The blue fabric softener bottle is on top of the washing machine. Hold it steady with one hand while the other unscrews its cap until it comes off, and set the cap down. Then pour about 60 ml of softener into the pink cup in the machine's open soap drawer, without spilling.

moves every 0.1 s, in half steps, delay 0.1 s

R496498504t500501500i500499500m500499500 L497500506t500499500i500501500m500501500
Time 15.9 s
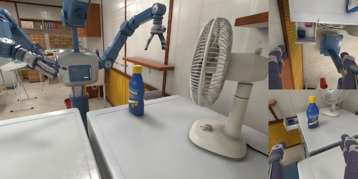C518 R410533424588545512515498401126t500425646i512574647m488574647e311473481 L536508510498600505411500455126t500575645i512426647m488426647e482474569

R496494498506504503500t500512500i500488500m500488500 L496502504500494504500t500488500i500512500m500512500
R499490494516508506500 L489514493497484508500
R505482486531516509500t500511499i500489499m500489499 L484530476497468514500t500489500i500511500m500511500
R512472477547526513500t500507499i500490499m500490499 L482546460494452521500t500497500i500501500m500501500
R521462470560538518500t500506500i500489500m500489500 L482560442491436529500t500487503i500511502m500511502
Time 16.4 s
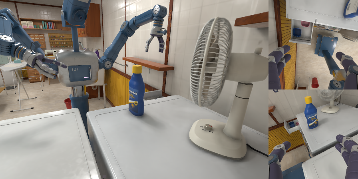C518 R410532422587547513509511401108t500437646i512562647m488562647e315472481 L534511507492600503417495445108t500564646i512438647m488438647e483475567

R530452467572546523500t500506500i500488500m500488500 L481572428490422535500t500501500i500503500m500503500
R537446470576552524500t500506500i500488500m500488500 L482578420490414541500t500500499i500502499m500502499
R541440472576560524500t500507500i500495500m500495500 L483580414487410545500t500501499i500500499m500500499
R544436478572564521500t500508500i500495500m500495500 L481578412487414545500t500483501i500512501m500512501
R546434485568566519500t500509500i500497500m500497500 L477574413489418547500t500499500i500501500m500501500
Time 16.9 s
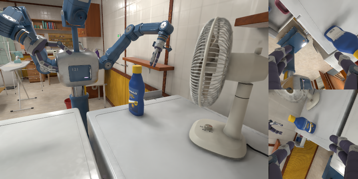C518 R420518412580559509456568441082t500447646i512546647m488546647e334467483 L529533482463590475488469406100t500560646i512443647m488443647e492482562

R547432489565570517500t500498500i500498500m500498500 L471576415491424549500t500503499i500497500m500497500
R549430489563574515500t500507500i500490499m500490499 L462576418493430552500
R551432493557574512500t500503500i500499500m500499500 L459570431495440548500i500495499m500495499
R551434497553574510500 L459560448496452542500
R544440501545568509500t500502500 L465546466497468530500
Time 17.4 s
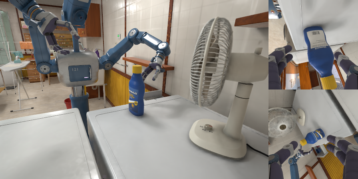C518 R434500408571570495433570522068t500455646i512540646m488540646e351467487 L520552458453568444558476422101t500560646i512442647m488442647e499488559

R536452504536558506500 L474530483498480520500
R524466504526546503500 L483516494499488512500
R514478503516530502500
R506486505510518501500
L499496508
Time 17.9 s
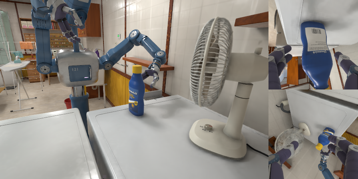C518 R443490407563576485448556565070t500456646i512543647m488543647e362470486 L515558453452561437570484431102t500560646i512441647m488441647e500491558

hold
hold
hold
hold
R497500508
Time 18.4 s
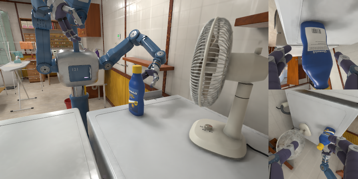C518 R443490407563576485450555567070t500456646i512543647m488543647e363470486 L515558453452561437570484431102t500560646i512441647m488441647e500491558

R495500510 L499496512
R495500510
hold
hold
hold
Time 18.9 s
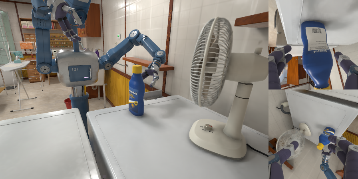C518 R442490407563576485450555567070t500456646i512543647m488543647e362470486 L515557454452561437570483431102t500560646i512441647m488441647e500490559

L491504505500494502500t500504500i500496500m500496500
L482510500496490504500
L471518493493482507500
L464524482491472509500
L469526471493468509500
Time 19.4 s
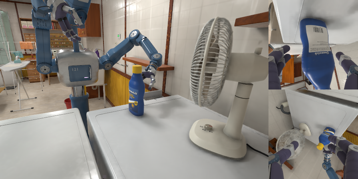C518 R442490407563576485450555567070t500456646i512543647m488543647e363470486 L511560451455557432575484436109t500563646i512438647m488438647e501491561

L476526463497466510500
L484522464499466508500
L489516471501468506500
L492512477503468508500
L493506485503470508500
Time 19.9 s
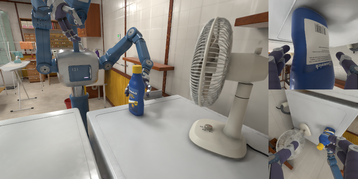C518 R442490407563576485450555567070t500456646i512543647m488543647e363470486 L505567440475553419593489465109t500564646i512437647m488437647e496487554

L495502491503474508500
L497502494503476508500t500494500i500505500m500505500
L496502498503478508500
L496502500503480506500i500505500m500505500
L498498502502484504500i500505500m500505500
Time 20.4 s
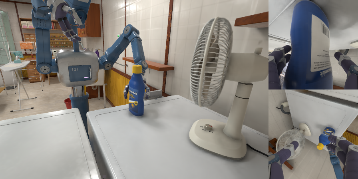C518 R442490407563576485450555567070t500456646i512543647m488543647e362470486 L504569437488555417599497484102t500560646i512440647m488440647e490482548

L498498504500490504500i500504500m500504500
L497500506500496502500t500499500
Lt500498500i500502500m500502500
Li500503500m500503500
Lt500489501i500510501m500510501
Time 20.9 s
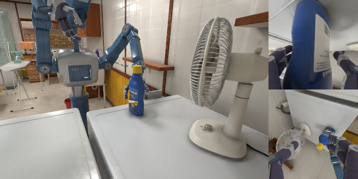C518 R442490407563576485450555567070t500456646i512543647m488543647e363470486 L504569436493555417600500491095t500557646i512445647m488445647e488481546

Lt500497500i500503500m500503500
Lt500498500i500504500m500504500
Lt500500499i500504499m500504499
Li500504500m500504500
Lt500497500i500505500m500505500
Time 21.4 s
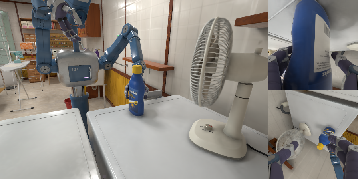C518 R442490407563576485450555567070t500456646i512543647m488543647e362470486 L504569436493555417600500491082t500552646i512453646m488453646e488481546

Lt500495500i500505500m500505500
Li500505500m500505500
Lt500496500i500505500m500505500
Lt500497500i500505500m500505500
Lt500497500i500505500m500505500
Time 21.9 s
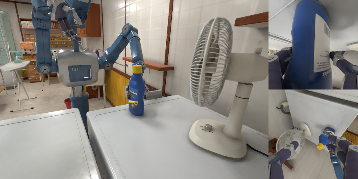C518 R442490407563576485450555567070t500456646i512543647m488543647e362470486 L504569436493555417600500491071t500547646i512459647m488459647e488481546

Lt500501500i500501500m500505500
Li500499500m500505500
Li500499500m500505500
Lt500488499i500509499m500507499
Lt500473496i500520497m500517497
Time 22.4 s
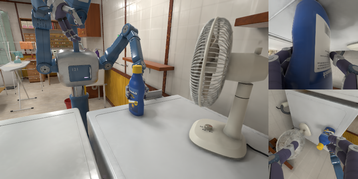C518 R442490407563576485450555567070t500456646i512543647m488543647e362470486 L504569436493555417600500491068t500548646i512459647m488465647e488481546

Lt500461490i500529493m500525493
L500498504i500528493m500524493
L500492504t500461489i500531492m500527492
L500486504t500462489
L498474504
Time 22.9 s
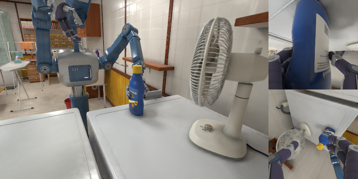C518 R443490407563576485450555567070t500456646i512543647m488543647e363470486 L504569436493555417600500491059t500542645i512463646m488469646e488481546

L497464508
L497464512
L497472512
L497484508
hold
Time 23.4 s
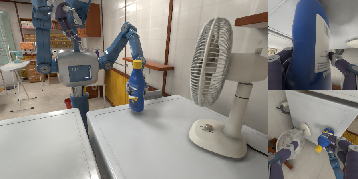C518 R443490407563576485450555567070t500456646i512543647m488543647e362470486 L504562436493555417600500491059t500542645i512463646m488470646e486478549

hold
hold
hold
hold
L495494510
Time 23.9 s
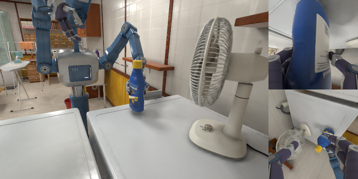C518 R443490407563576485450555567070t500456646i512543647m488543647e362470486 L504562436493555417600500491059t500542645i512463646m488470646e485478549

L495494510
hold
hold
hold
L494486501498502496500
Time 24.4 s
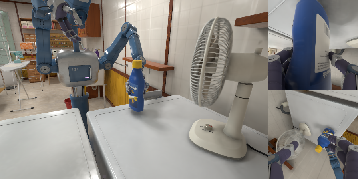C518 R443490407563576485450555567070t500456646i512543647m488543647e362470486 L504562436493555417600500491059t500542645i512463646m488470646e485478550

L489476493497506494500
L478464480497512492500
L469452469497518492500
L457446453499522494500
L448446442499524494500
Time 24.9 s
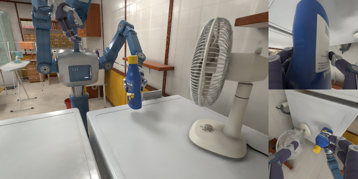C518 R443490407563576485450555567070t500456646i512543647m488543647e362470486 L500556431488554417598495483058t500542645i512464646m488470646e479475545

R495506506 L442460434501526490500
R496516504500500504500 L439474429501528486500
R498530500499502508500 L439492429500528478500
R500542498499502510500 L439504429499530470500
R500556496499502512500 L438514435498534466500
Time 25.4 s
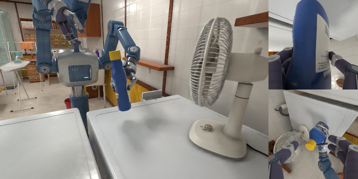C518 R443495405560579484448553567070t500456646i512543647m488543647e364470486 L483550409475559424588481456058t500542645i512464646m488470646e464476526

R501564494501502514500 L440516442494534463500
R501558494501502514500 L446514456494530465500
R498548498499502512500 L455510467493524471500
R498534504499500508500 L466504480494518481500
R497520508499500506500 L477498494495512487500
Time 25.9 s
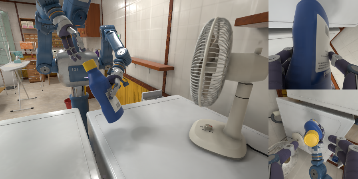C518 R444511401550585483443546568070t500456646i512543647m488543647e368473484 L470556394473565429564457436058t500542645i512464646m488470646e453485510

R497508510 L488494503
hold
hold
hold
hold
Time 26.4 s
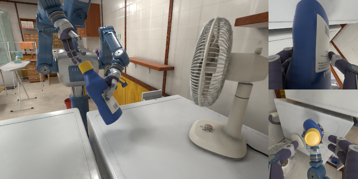C518 R444513401548586483443545568070t500456646i512543647m488543647e369474483 L468556393473566430560454434058t500542645i512464646m488470646e451486508

hold
R493496511
L497492508
R495496512
L495492510
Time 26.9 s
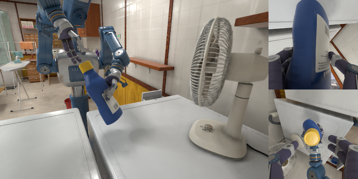C518 R444512401548586483443545568070t500456646i512543647m488543647e369474484 L469556392473565429560454434058t500542645i512464646m488470646e452486508

hold
R497498510
R503506506t500508499i500493500m500493500
R512516503500502500500t500503500i500497500m500497500
R520530500500504502500t500513498i500490499m500490499
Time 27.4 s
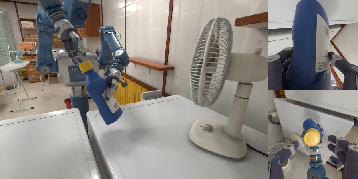C518 R445513401548586483443545568064t500459645i512541647m488541647e370474483 L468556393473565429560454434058t500542645i512464646m488470646e452486508

R524542498t500499500i500501500m500501500
R520536500
R512526503
R501510508i500502500m500502500
L493492511498502498500
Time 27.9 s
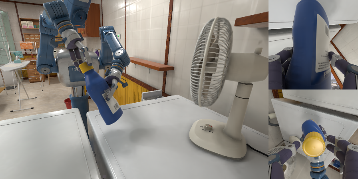C518 R451522398547587483443544569063t500460645i512540647m488540647e374478481 L469556392473565429560454434058t500542645i512464646m488470646e452486508

hold
Rt500505500i500495500m500495500
hold
Rt500505500i500495500m500495500
Rt500505500i500495500m500495500
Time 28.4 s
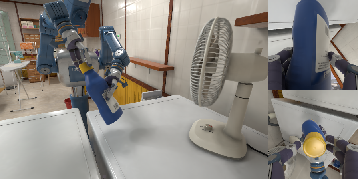C518 R451522399547587482443545569056t500463645i512536647m488536647e374478481 L469556393473565429559453434058t500542645i512464646m488470646e452486508

Rt500505500i500495500m500495500 L493492509
Rt500505500i500495500m500495500
Rt500505500i500495500m500495500
Rt500505500i500495500m500495500
Rt500501500i500499500m500499500
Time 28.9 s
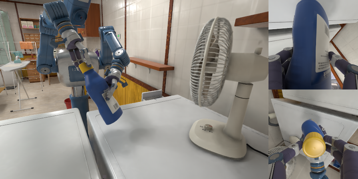C518 R451522399547587482443545569045t500469645i512531647m488531647e374478481 L468556392473565429559453434058t500542645i512464646m488470646e452486508

Rt500513497i500490498m500490498
Rt500526490i500480494m500480494
Rt500535484i500472490m500472490
Rt500533485m500473491
Rt500534485i500471491m500472491
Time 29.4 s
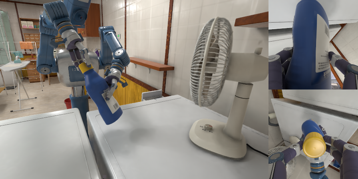C518 R451522399547587482443545569040t500472645i512530646m488529646e374478481 L468556392473565429559453434058t500542645i512464646m488470646e452486508

hold
Rt500533485
hold
hold
R495498510494492499500
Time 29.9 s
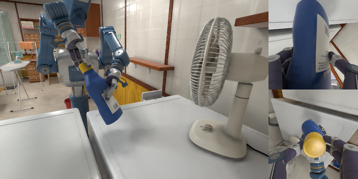C518 R451522399547587483443545569040t500472645i512530646m488529646e374478481 L468556392473565430559453434058t500542645i512464646m488470646e452486508

R495498510490484501500
R495496510490482503500
R495496510490482503500
R495498512488482503500
R495496512488482503500
